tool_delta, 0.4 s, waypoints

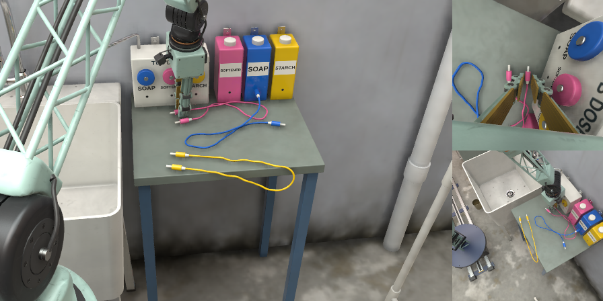R -98 899 1357, -6 98 18, -31 -19 93, 22. Base. Camera 926, 2 62 79, 100 -4 0

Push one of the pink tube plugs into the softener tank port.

R500500502500500500478
